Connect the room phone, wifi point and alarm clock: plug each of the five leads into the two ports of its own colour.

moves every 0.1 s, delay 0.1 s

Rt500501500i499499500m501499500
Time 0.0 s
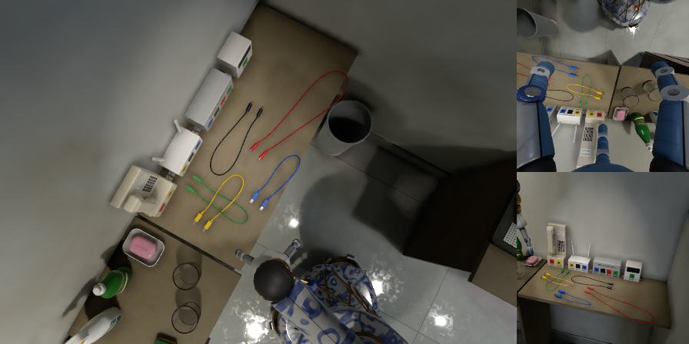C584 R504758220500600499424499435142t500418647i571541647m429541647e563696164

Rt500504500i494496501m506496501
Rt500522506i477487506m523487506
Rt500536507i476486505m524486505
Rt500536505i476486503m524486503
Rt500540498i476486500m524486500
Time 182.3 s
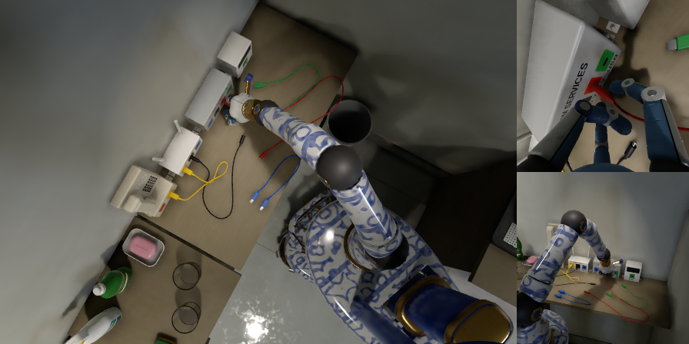C584 R472829340453582533569558456034t500529602i521508644m479509645e540720275

Ri495500501
Ri497500501
hold
hold
R507502497500495502500
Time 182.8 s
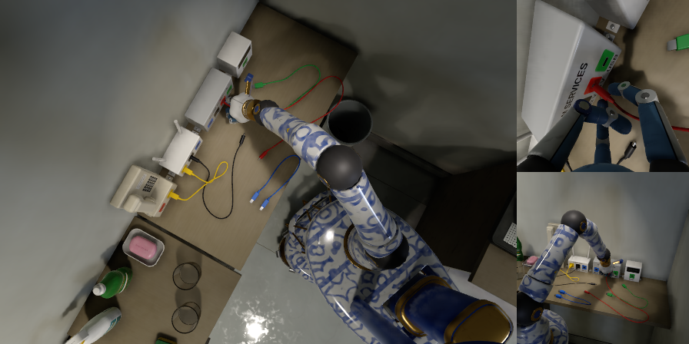C584 R472829340453582533569558456027t500529603i516508647m484508646e540720275

R513502494500491504500
R511499497500493503500i499500500
hold
hold
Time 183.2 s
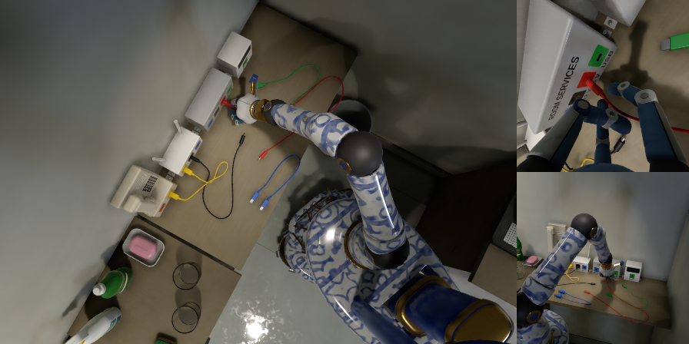C584 R476829338448580529570560462027t500529603i515508647m484508646e551720283

hold
hold
hold
Ri489494497m512494498
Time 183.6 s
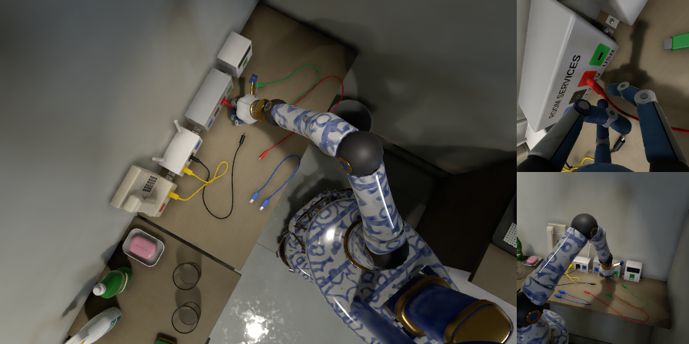C584 R476829338447580529570560462027t500529603i515508647m484508646e551720283

hold
hold
Ri491496497m508495497
Ri486494494m512493494
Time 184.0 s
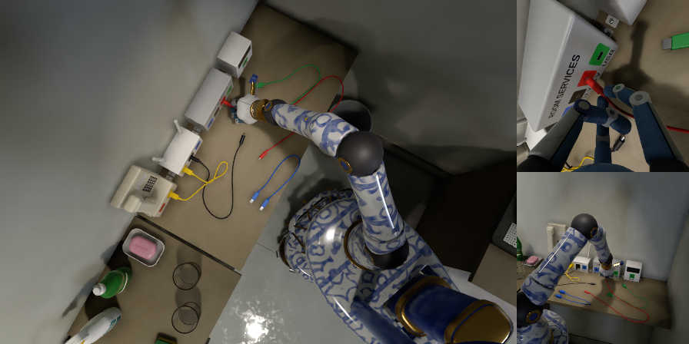C584 R476829338447580529570560462017t500529603i509504646m491505646e551720283

Ri483493492m517491492
Ri481493490m518491490
Rt500500499i479493487m521492487
Ri477494485m522493485
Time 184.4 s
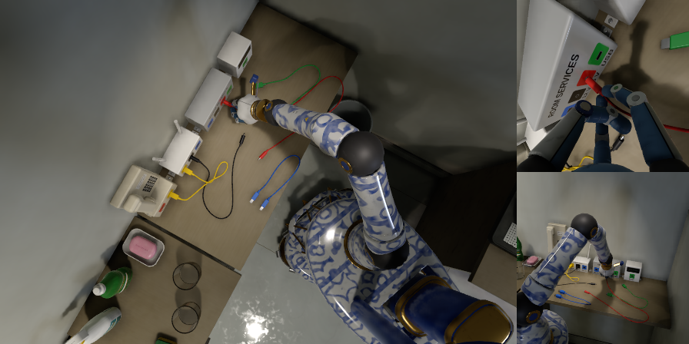C584 R476829338447580529570560462015t500529603i508502647m492502647e551720283

hold
hold
hold
R494500503
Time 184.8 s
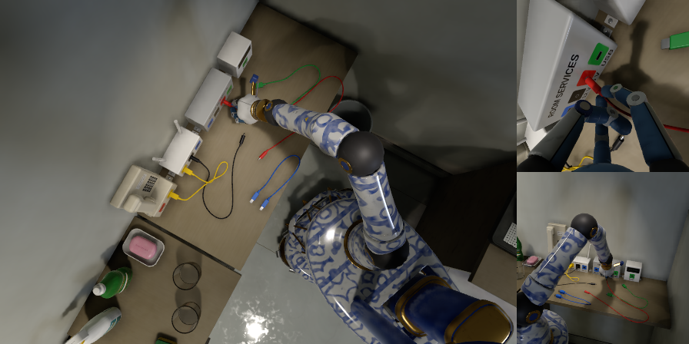C584 R476829338448580529570560462014t500529602i508501646m492502646e551720283

R490500505
R491499504
Ri495500497m506499497
Ri492498495m509497495
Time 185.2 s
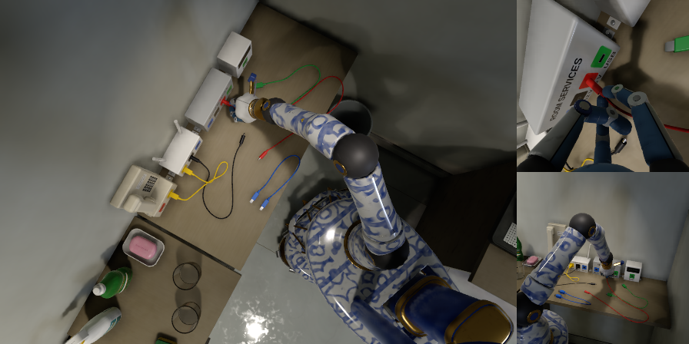C584 R475829339448580528571560462015t500529602i508504646m492504646e548721282

Ri488496492m513494492
R496500502i483492489m517491489
R493499503i481490488m518488487
R491498504
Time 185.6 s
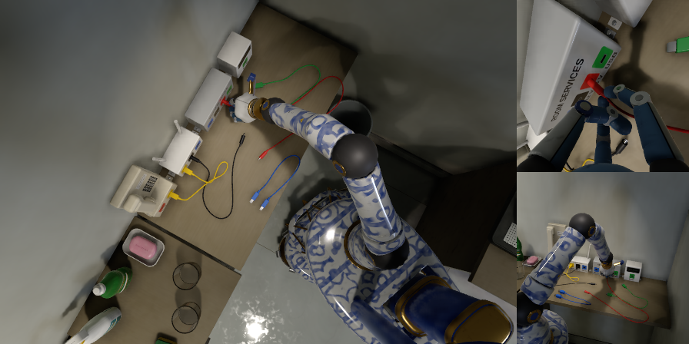C584 R474829339448580528570560461017t500529602i509505646m492506646e548721282

R491497503
hold
hold
hold
Ri510506500m490506499
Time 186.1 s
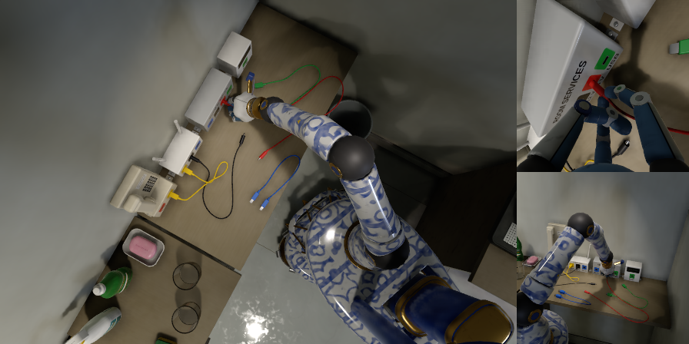C584 R473829339448580528571559461017t500529602i509506646m492506646e546721281

Ri510506499
Ri510505499m490505499
Ri511504499m491504500
Ri503500500m498500501
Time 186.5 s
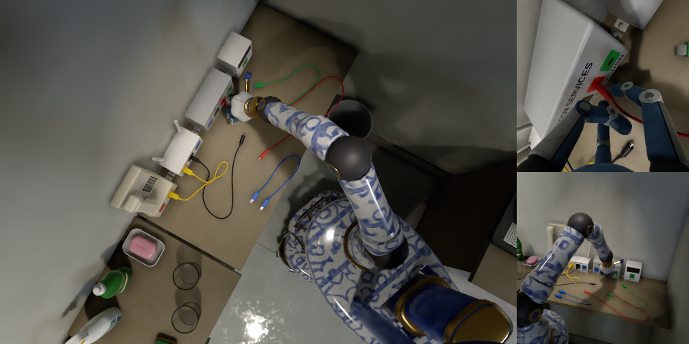C584 R471829340447580529571560462031t500529602i518512645m483511645e545721281

Ri498498502m501499502
Ri495497502m503498502
R500500500
Ri498498500
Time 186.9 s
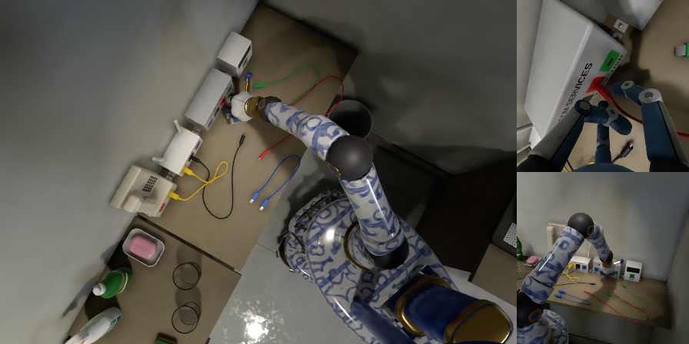C584 R472829340447580529570560462031t500529602i518511647m482511647e546721281

Ri499499500m501499500
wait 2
R500489498500503501500
R500478494501507501500
R501479485501516501500
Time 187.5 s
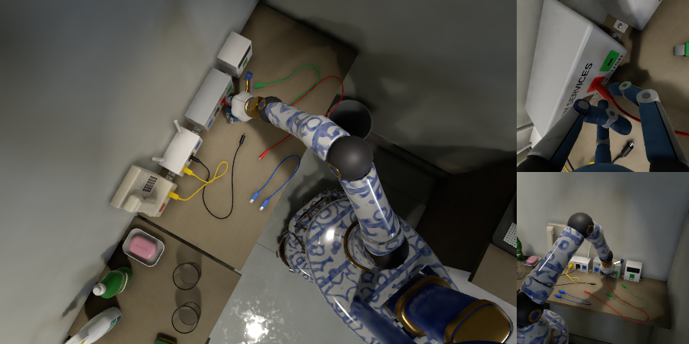C584 R472827340447580530569560461029t500529602i517510647m484510647e546720280

R500487478502524502500
R500492475503529503500
R501495474503531503500e488492474
R501498473503531502500
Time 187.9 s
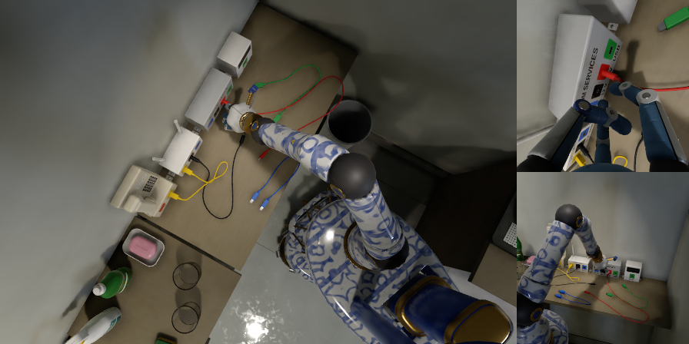C584 R472820332457577547551564443029t500529602i517510647m484510647e545713269

R500500472503531501500
R501501473503531500500
R500502473503531500500
R499504473504531500500
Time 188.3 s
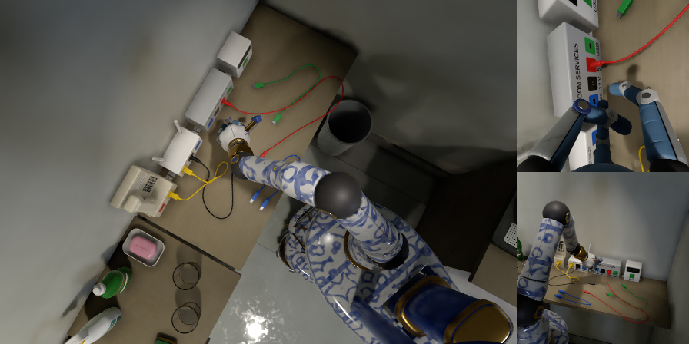C584 R473819321482573565519568429029t500529602i517510647m484510647e536713259

R498506474504531500500
R498509474504530499500
R499511475503528499500
R500508484502518499500
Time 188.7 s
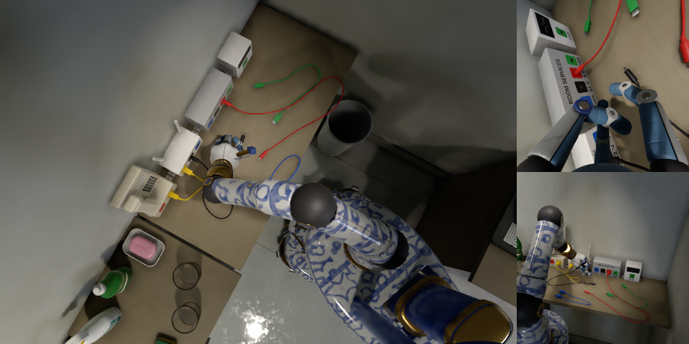C584 R474821310513570571487572432029t500529602i517510647m484510647e524721255

hold
R500500500500501500500
R500500501
R501502502
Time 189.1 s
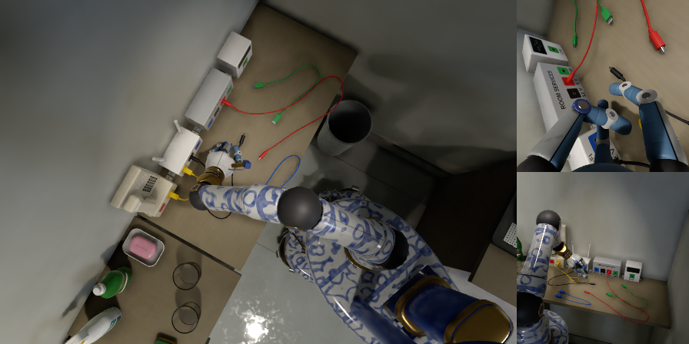C584 R474823305525568569477573436029t500529602i517510647m484510647e519726254

R509507508497499501500
R516514515493499502500
R519517517492499503500
R516517515494499503500
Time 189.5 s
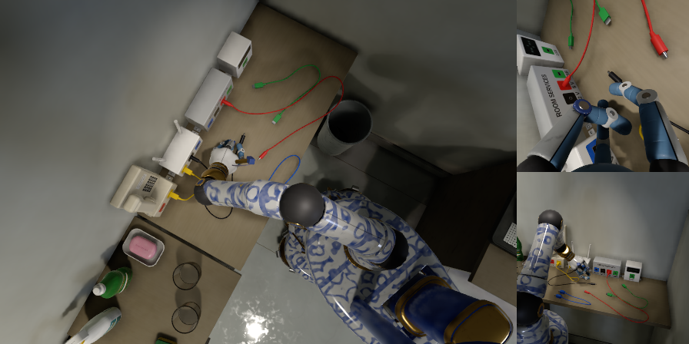C584 R478827309524572566476570432029t500529602i517510647m484510647e521725257

R510516509496499501500
R505515504
R502513502499500500500
R500510500
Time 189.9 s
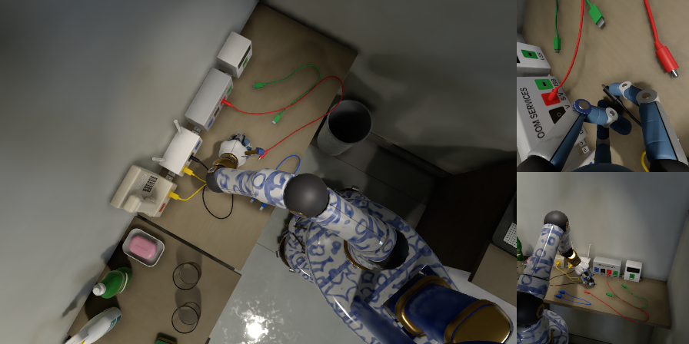C584 R482833313521576561475565428029t500529602i517510647m484510647e522726261

R500506500
hold
Ri500505501m499504501
Ri500507502m498507502
Ri489500501m510499501
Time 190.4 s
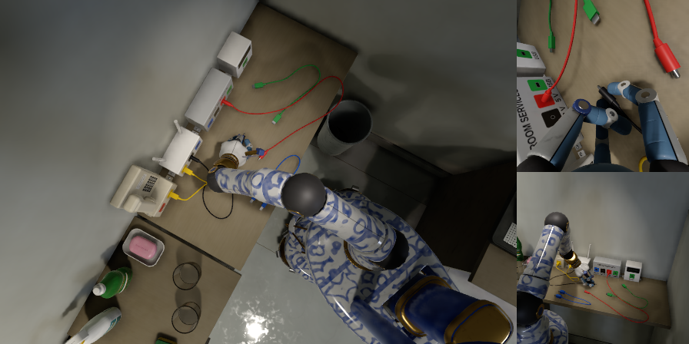C584 R482837313521577561475564428027t500529602i516507646m484507646e521727261

Ri483495495m517495495
Ri485496495m515495495
Ri491500496m510499496
Ri491502497m510502497
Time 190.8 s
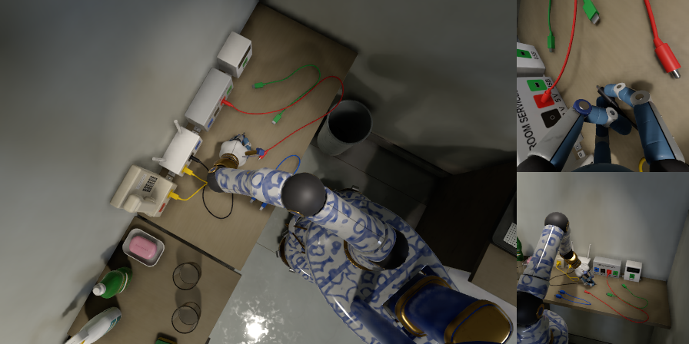C584 R482837313521577561475564427019t500529602i511504646m489504646e521727261

hold
Rm509502497
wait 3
Ri483493490m517493490
Ri482493489m518493489
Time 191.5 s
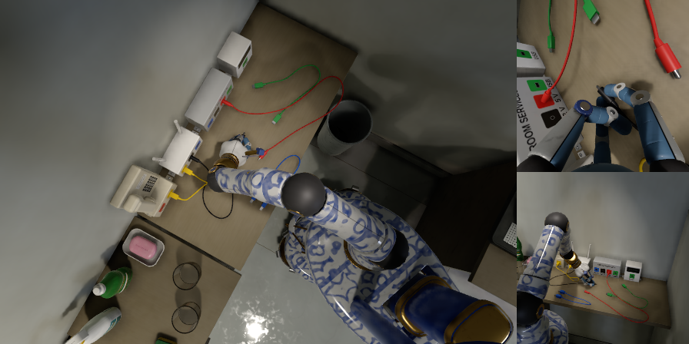C584 R483837313521577561475564428020t500529602i511505646m489505646e521727261

hold
Ri483497491m517497491
hold
Ri484499492
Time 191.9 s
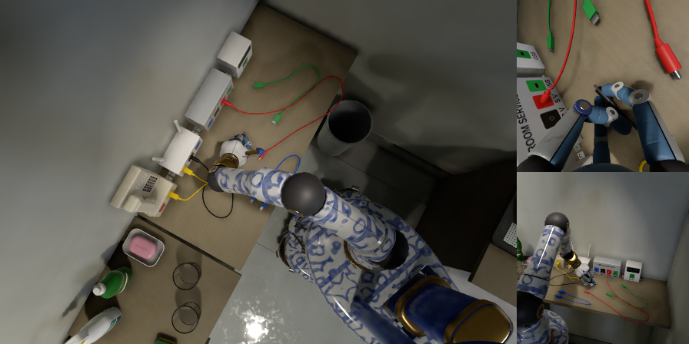C584 R483837313521577561475564428018t500529602i511501645m489501645e521728262

hold
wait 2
R500485501500497500500
R499471502500492500500
R499465505500482500500
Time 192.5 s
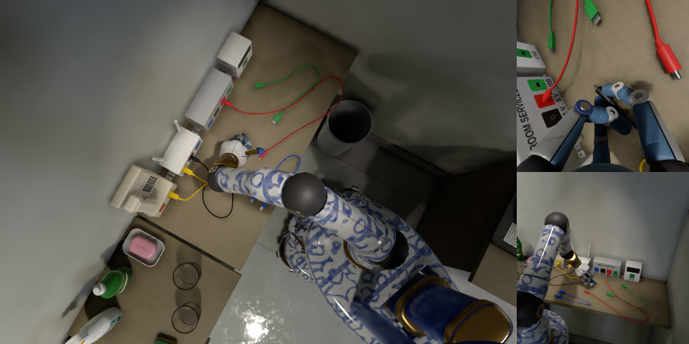C584 R482835313520577561477564427018t500529602i511501645m489501645e523726261

R498467509499473500500
R498475511499469500500
R497485511499468500500
R496493511500468499500
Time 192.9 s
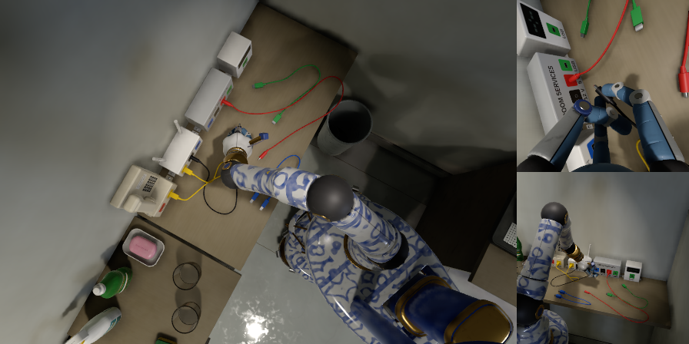C584 R481821317497577564504564423018t500529602i511501645m489501645e535713259

R497498511500468499500e521491508
R497502511499468500500
R497506511499468500500
R497513510499468499500
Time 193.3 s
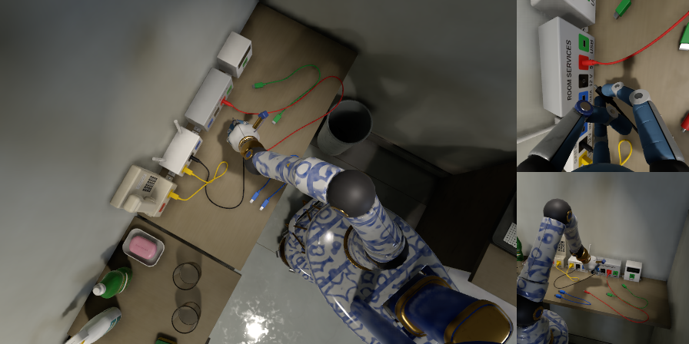C584 R478820322469578555540563434018t500529602i511501645m489501645e544709262

R496518511499470499500
R492518513499479500500
R488516512500488501500
R491511507500494501500
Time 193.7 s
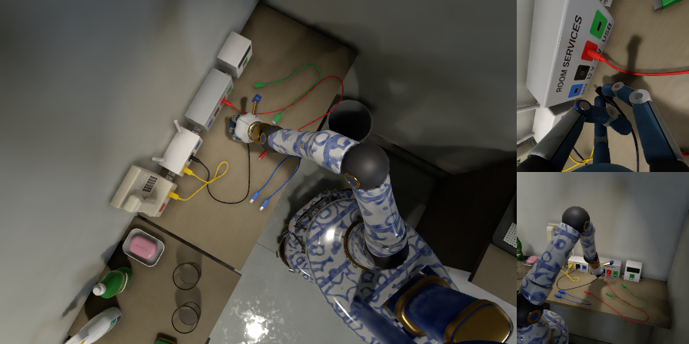C584 R476827326451579537565561455018t500529602i511501645m489501645e552715277

hold
hold
hold
hold
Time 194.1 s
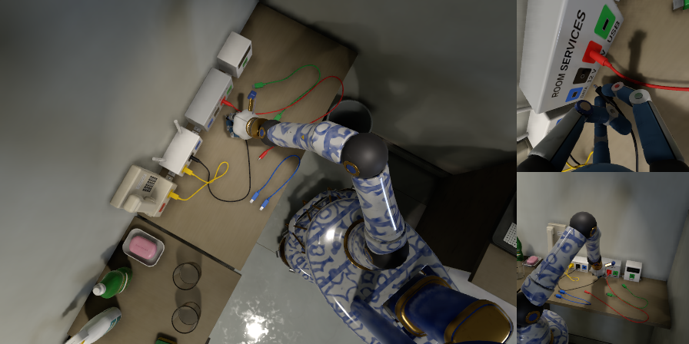C584 R473829327448579534567562458018t500529602i511501645m489501645e553718282

R494499503499498500500
R488499506499496500500
R488499507
R491499506500498501500
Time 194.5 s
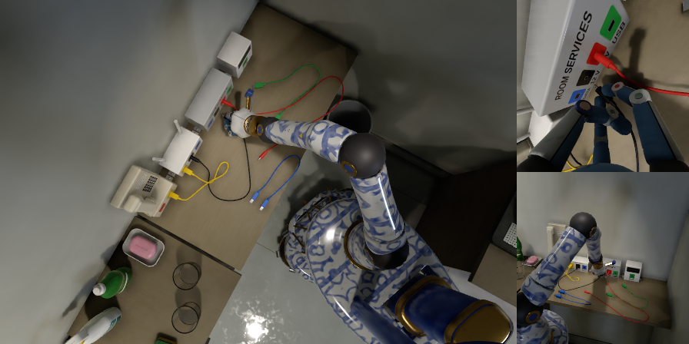C584 R472829328448579533567562459018t500529602i511501645m489501645e551719282

R492499504
R493499503
R494499503
R495499503
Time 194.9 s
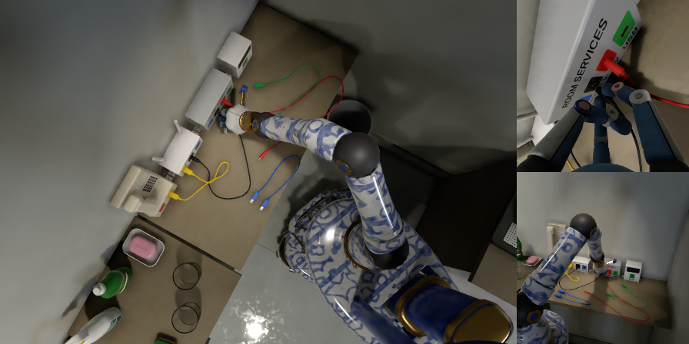C584 R467829331446579531568562461018t500529602i511501645m489501645e549721282

hold
hold
hold
R498499503499496499500
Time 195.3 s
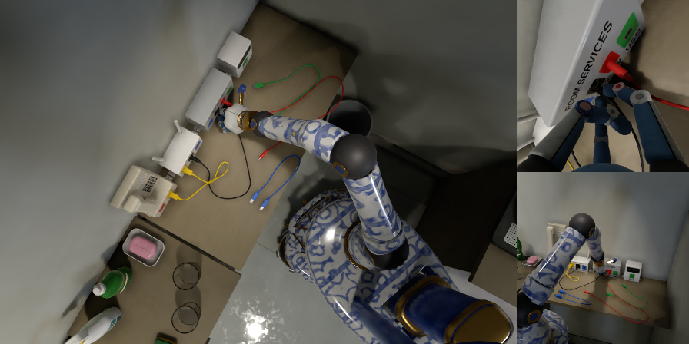C584 R466829331446579531568562461018t500529602i511503645m489502645e548721282

R498499504499493497500
R498499503499494497500
R497499502499497498500
R497499501499503498500
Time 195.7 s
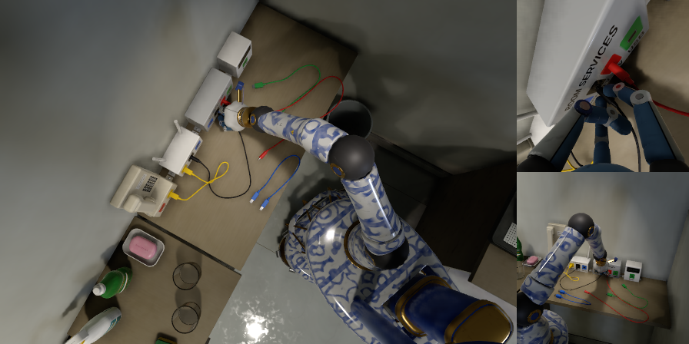C584 R466829332447580526572559465018t500529602i511503645m489503645e546721281

R496499500500509498500
R495499499500511500500
R496500499501511501500
R498502501501505501500
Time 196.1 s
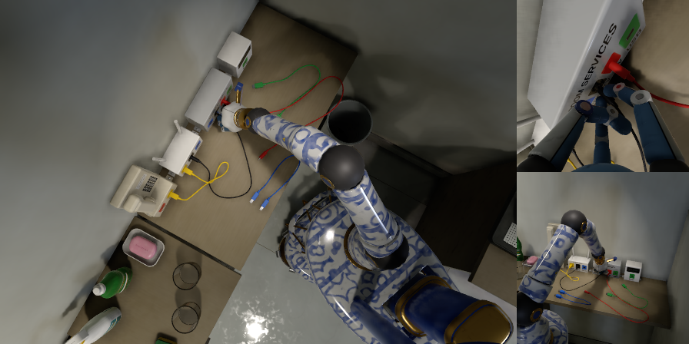C584 R465828331451582530570557457018t500529602i511504645m489503646e540720275

R498501502502498502500
R499500503501492502500
R499500504500489500500
hold
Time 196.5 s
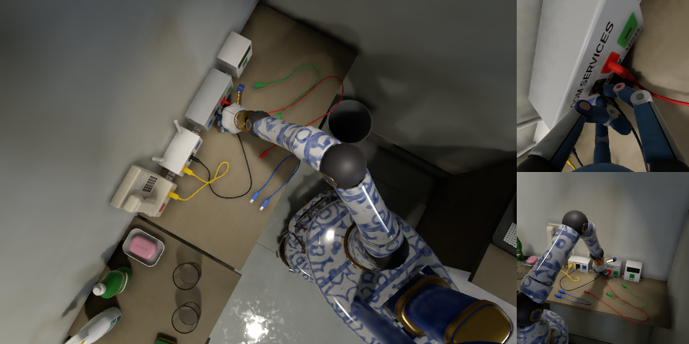C584 R466829331449581530569559459019t500529602i511504645m489503646e543720277

R498500502500499499500
R497500501500503500500
R497500501500504500500
R498500501500503500500
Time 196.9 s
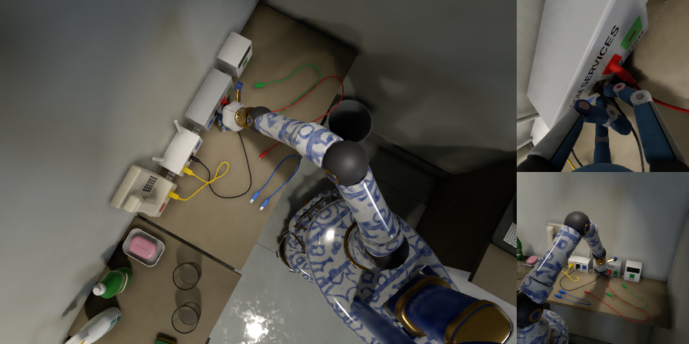C584 R465828332449581528572558461019t500529602i511504645m489504646e543720278

hold
hold
hold
R499500500
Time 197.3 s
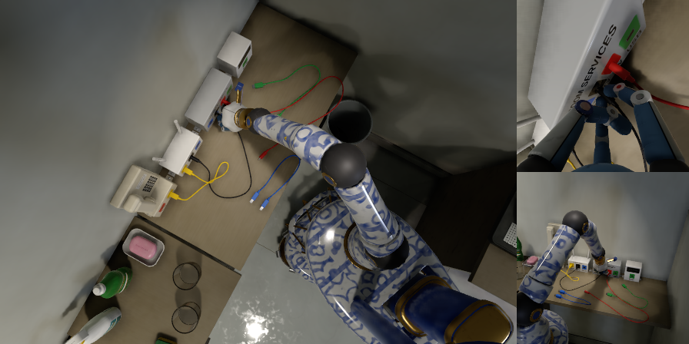C584 R465828332450582529571558459019t500529602i511504645m489504646e542720277

hold
hold
Ri503502499m498502499
Ri510506499m490506499
hold
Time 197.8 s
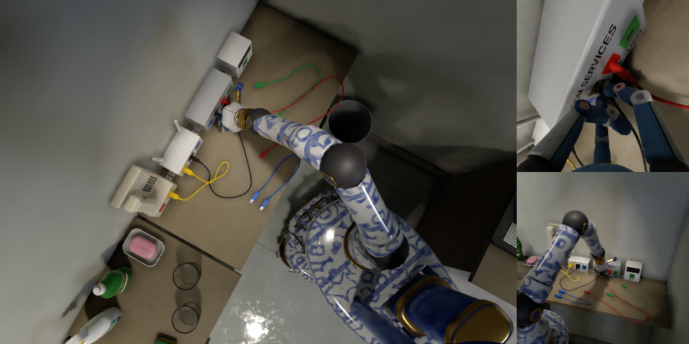C584 R465828332450581529571558459019t500529602i511504645m489504646e542720277

Ri510505499m490505499
Ri501501501m499501501
Ri496499502m504499502
Ri489497502
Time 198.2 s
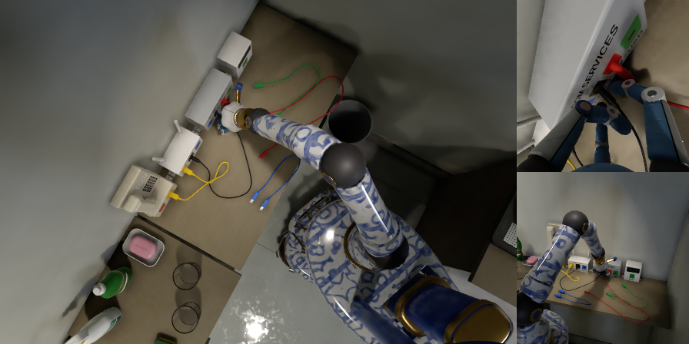C584 R465828332450581529571558460034t500529602i521509644m479509644e542720277

Ri494499502m504499501
Ri498500500m503500500
Ri501501500
hold
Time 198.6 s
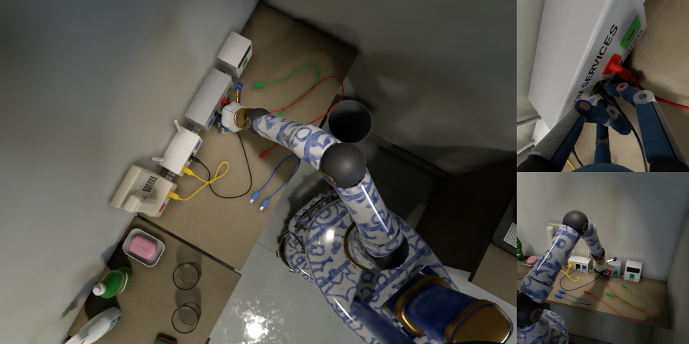C584 R465828332450581529571558460026t500529602i514508647m484508646e542720277

hold
R506501497500499501500
R511502494
R513501494501498502500
R511501493501498502500
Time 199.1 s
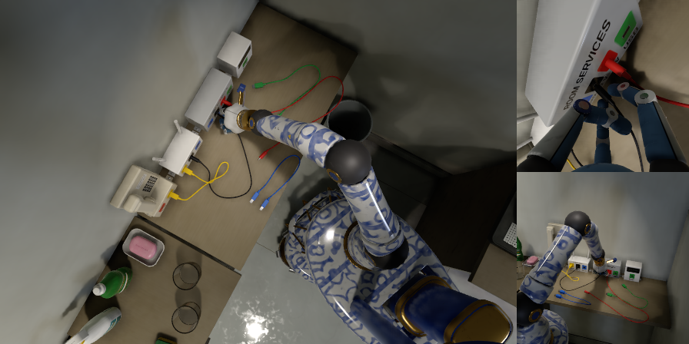C584 R468829330449581529570559460026t500529602i514509646m485509646e545719279

R507500496
hold
R500500500
hold
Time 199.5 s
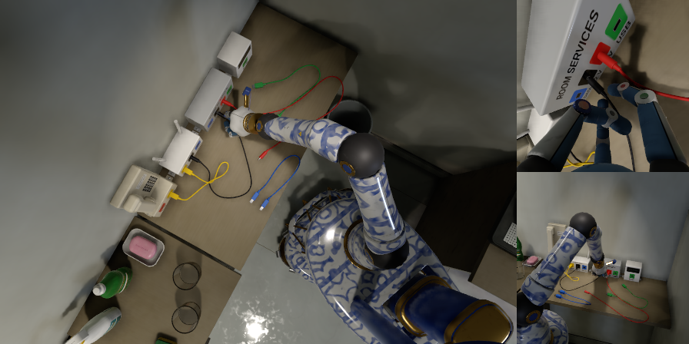C584 R471829328447580529570560462026t500529602i514509647m485509646e551719282

hold
hold
Ri489494498m511494498
hold
hold
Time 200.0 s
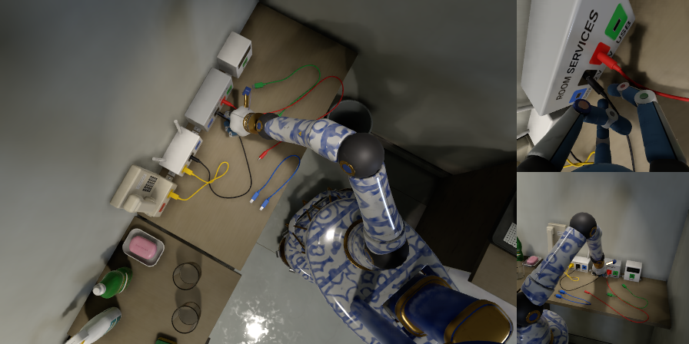C584 R471829329447580529570560462026t500529602i514508646m485508646e551719282

Ri492495497m509495497
Ri487493493m513492494
Ri483491490m517491491
Ri480490486m519491488
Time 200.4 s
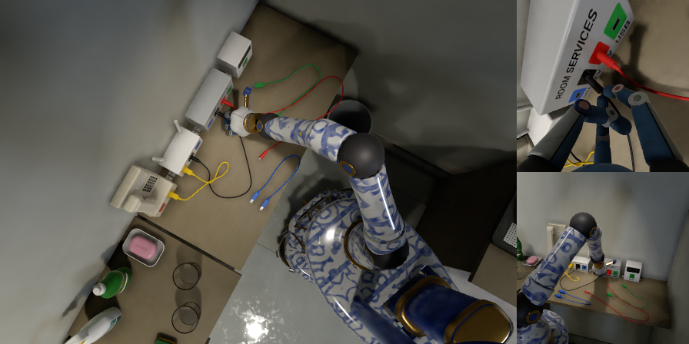C584 R471829328447580529570560462016t500529602i509504647m491504647e551719282

Ri478492486m521491486
Ri477494485m522493485
hold
hold
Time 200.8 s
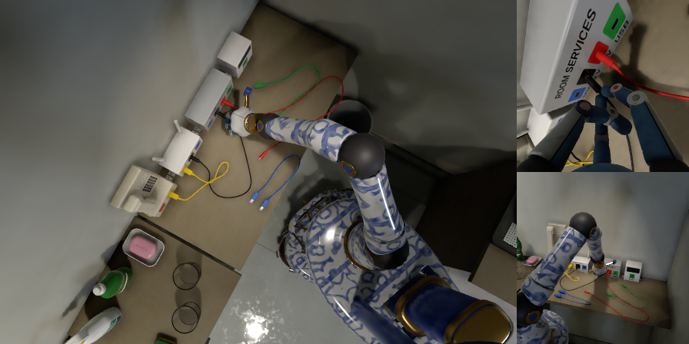C584 R471829328447580529570560462014t500529602i508501646m492501646e551719282

Ri510506499m490506499
hold
Ri510505499m490506499
Ri508505501m492505501
Ri501503502m499503502
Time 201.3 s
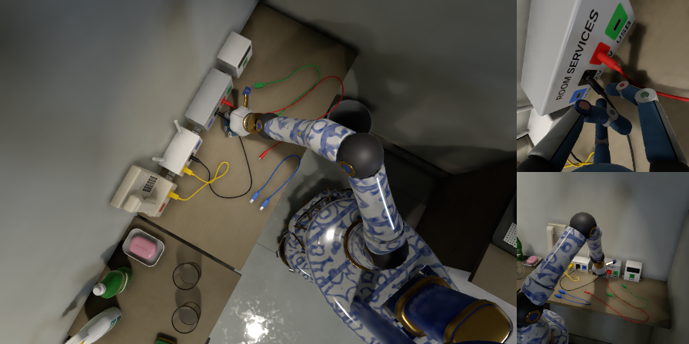C584 R470829329447580529570560462026t500529602i516506644m484506644e551719282

Ri498501502m502501502
hold
Ri497500501m503500501
Ri498500500
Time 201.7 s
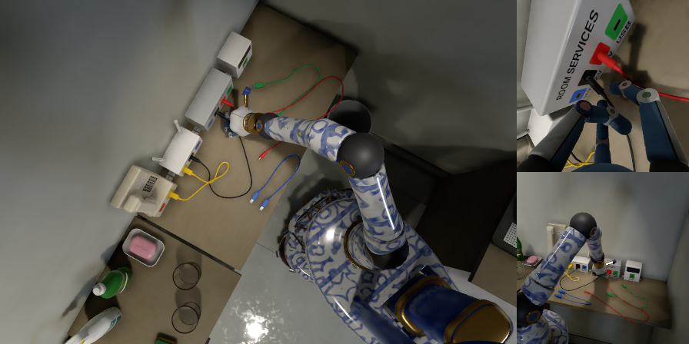C584 R471829329447580529570560462028t500529602i517508646m483508646e551719282

hold
hold
R500501500
R500503500
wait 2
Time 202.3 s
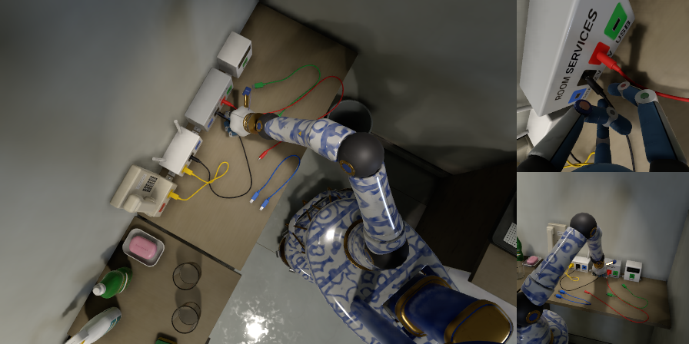C584 R471830329447580529570560462027t500529602i515508647m485509647e551719282

hold
hold
Ri488494497m511493497
hold
hold
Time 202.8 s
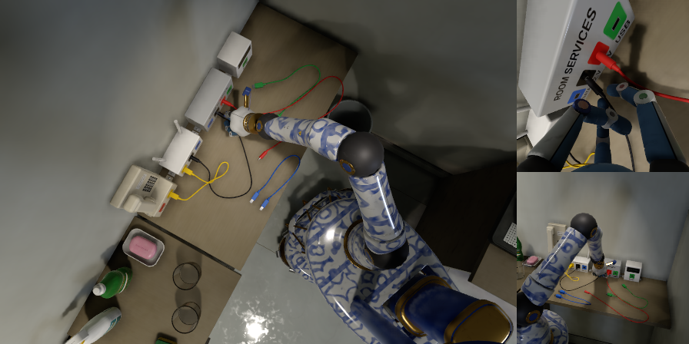C584 R471830329447580529570560462019t500529602i510506646m489506646e551720282

Ri493496498m507496498
Ri489494496m512494495
Ri485493493m516493492
Ri483493492m519492490
Ri480493489m521492487
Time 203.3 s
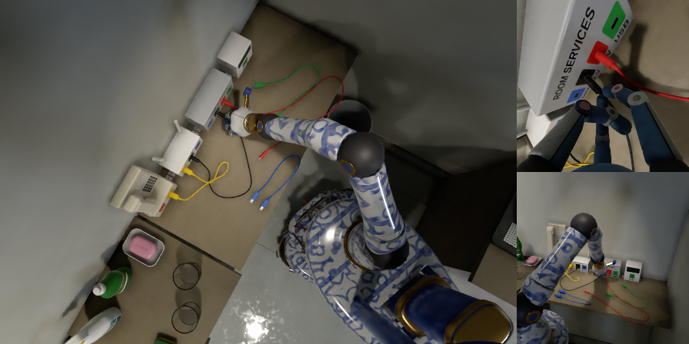C584 R471830328447580529570560462015t500529602i508503646m491503647e551720282

Ri478494486m523493485
hold
hold
hold
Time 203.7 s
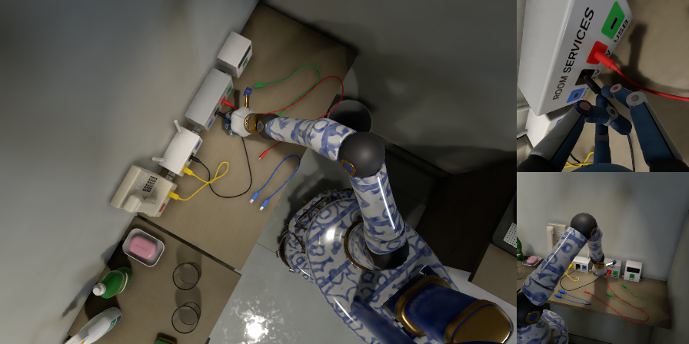C584 R471830328447580529570560462014t500529602i507501646m492502646e551719282

R497498503
R495497505
R493497505
R491497506
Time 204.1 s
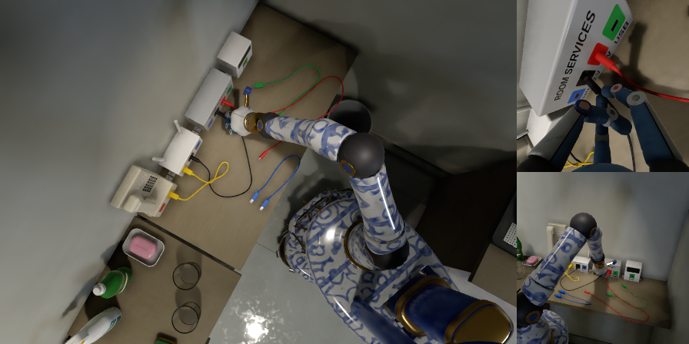C584 R471829329447580528570560462014t500529602i508502646m492502646e551719282

Ri493499496m507498496
Ri490496494m510495494
Ri486493491m513491491
Ri483488488m516486488
